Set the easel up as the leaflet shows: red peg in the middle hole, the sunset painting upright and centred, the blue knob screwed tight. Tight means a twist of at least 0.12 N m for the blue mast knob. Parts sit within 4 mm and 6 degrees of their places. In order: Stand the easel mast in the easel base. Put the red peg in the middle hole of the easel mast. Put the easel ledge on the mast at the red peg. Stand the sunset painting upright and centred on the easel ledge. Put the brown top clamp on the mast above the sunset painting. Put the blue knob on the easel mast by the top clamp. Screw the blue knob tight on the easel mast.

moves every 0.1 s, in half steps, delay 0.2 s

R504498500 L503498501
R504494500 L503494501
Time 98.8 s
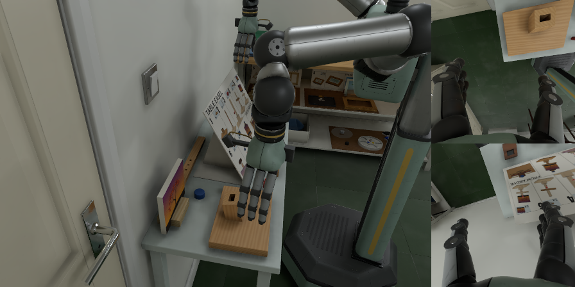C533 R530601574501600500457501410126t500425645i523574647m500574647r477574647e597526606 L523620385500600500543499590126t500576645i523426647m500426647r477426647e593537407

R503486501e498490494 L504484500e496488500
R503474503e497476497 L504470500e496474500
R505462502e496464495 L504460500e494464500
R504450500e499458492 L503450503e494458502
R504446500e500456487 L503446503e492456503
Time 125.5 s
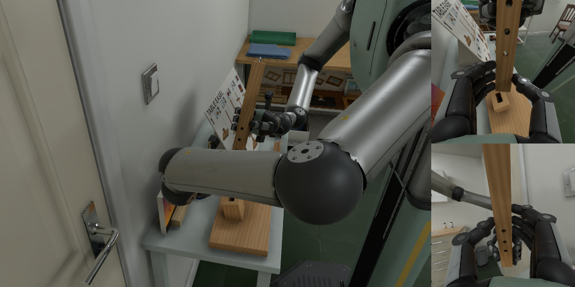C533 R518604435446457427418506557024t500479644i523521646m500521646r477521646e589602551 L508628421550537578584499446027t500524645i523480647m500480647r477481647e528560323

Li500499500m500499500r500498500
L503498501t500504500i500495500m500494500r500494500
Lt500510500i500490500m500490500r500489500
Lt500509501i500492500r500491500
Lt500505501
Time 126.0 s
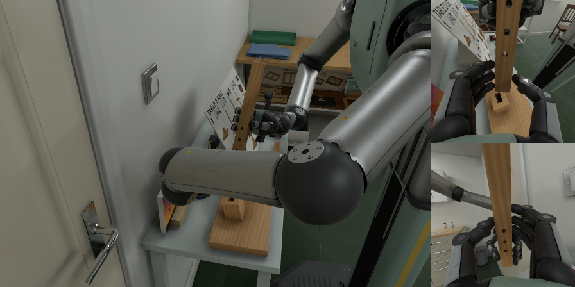C533 R518604435446457427418506557024t500479644i523521646m500521646r477521646e589602551 L508628421551536578584498446035t500528644i523474647m500475647r477475647e528560323

Lm500498500
B496507499
B489519496
B482532493
B477541491
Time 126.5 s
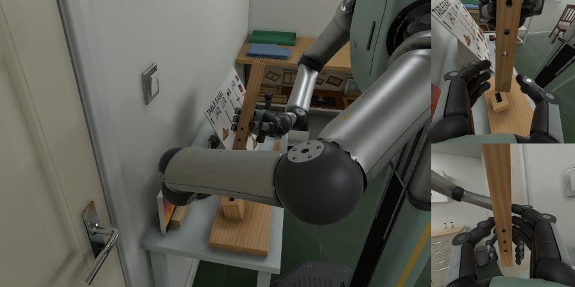C533 R519604434446457428418506557024t500479644i523521646m500521646r477521646e591602547 L509629419551537578584498446046t500533645i523469647m500469647r477469647e529560319

B473548490
B473549489
B476544490
B480535492
B487524494
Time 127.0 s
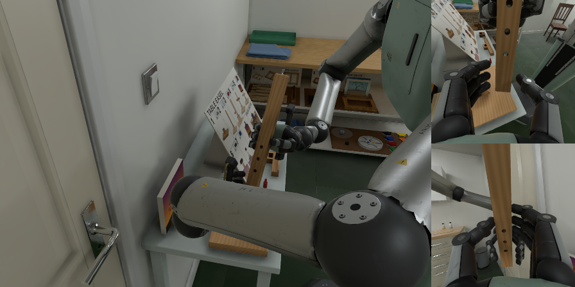C533 R530603406443457430421506561024t500479644i523521646m500521646r477521646e605602522 L520628393554536576582499443046t500533645i523469647m500469647r477469647e534560297

B495510497
hold
hold
L498494494 B500501500
L494490477
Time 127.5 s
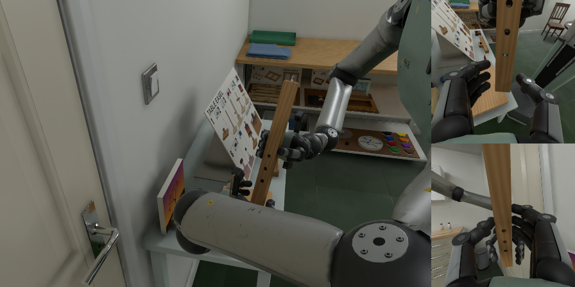C533 R531604405442457430421506561024t500479644i523521646m500521646r477521646e608601516 L521628391555537575581498442046t500533645i523469647m500469647r477469647e535561292

R502498495501506497500 L484484463
R492500503504512492500 L477480460
R481504518506522487500 L479482472
R472506527510534481500 L487488483
R467508527511540477500t500519493 L495494493
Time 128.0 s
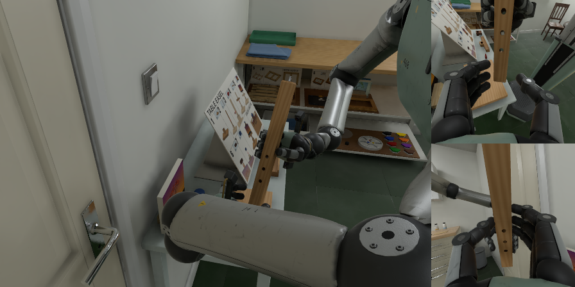C533 R528605406431464437430509571024t500479644i523521646m500521646r477521646e610602515 L515625382554536576581499442046t500533645i523469647m500469647r477469647e535557290

R465506526510542475500
R463506526512542474500
R463506526512544474500e502534454
R463506526512544474500
R463508526512544474500
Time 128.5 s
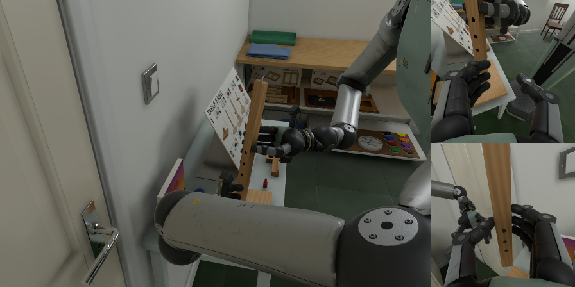C533 R518607413408487463461512591024t500479644i523521646m500521646r477521646e614609508 L515624381555536575581499442046t500533645i523469647m500469647r477469647e535556290

R461508527512544474500
R460508525512544474500
R461508523512544474500
R463510522510542475500e497534358
R475522518509534479500e515522373
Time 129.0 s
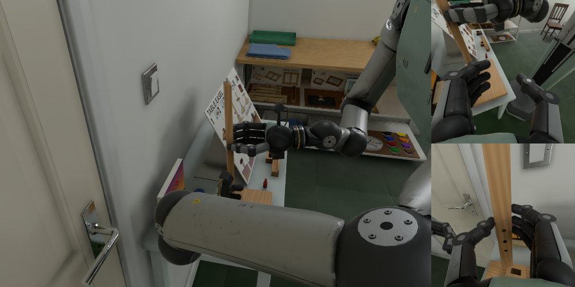C533 R505611422401514506507504600024t500479644i523521646m500521646r477521646e613620482 L515624381555536575581498442046t500533645i523469647m500469647r477469647e535556290

R490532512506522487500e523512413
R499528509502512493500e522506449
R504518505501504497500e519504476
R503508503e510500492
hold
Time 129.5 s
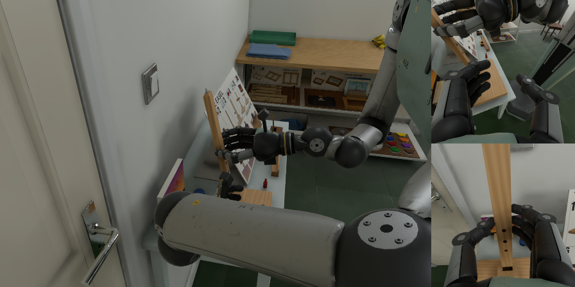C533 R503618424405523520520499598024t500479644i523521646m500521646r477521646e618624461 L515624381555536575581498442046t500533645i523469647m500469647r477469647e535556290

Rt500518493i500489496m500489496r500489496
hold
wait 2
R503496503 L503498503
R504496505
R503496503 L503498503
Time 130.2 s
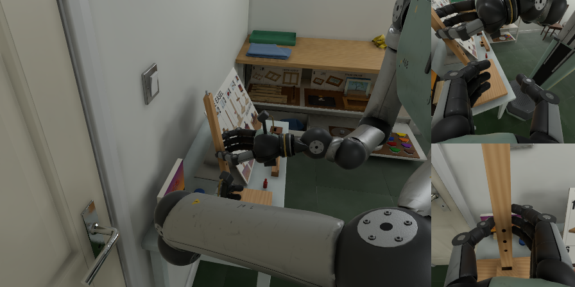C533 R502618424405523520520499598024t500478644i523521646m500520646r477520646e618624461 L515624381555536575581498442046t500533645i523469647m500469647r477469647e535556290

hold
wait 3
R503500501
R504504500
R506506500498500501500
R506508500
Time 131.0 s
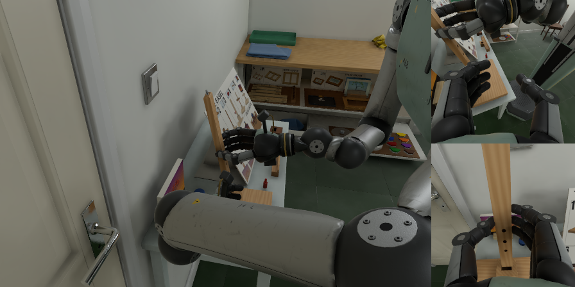C533 R503618424405523520520499598024t500478644i523521646m500520646r477520646e619624461 L515624382555536575581498442046t500533645i523469647m500469647r477469647e535556290

R506508500
R506508500
R504510500
R504510500
R504508500
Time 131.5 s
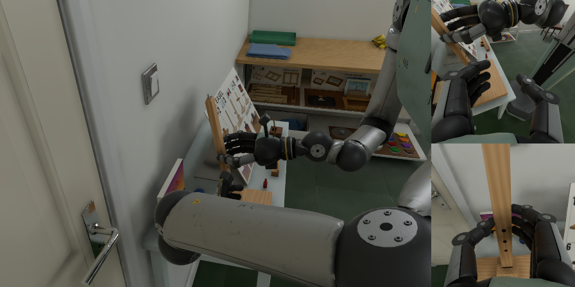C533 R504621424405523520520500598024t500478644i523521646m500520646r477520646e620624462 L515624381555536575581498442046t500533645i523469647m500469647r477469647e535556290

R504506500
R505504502
R503502503
R503500501
hold
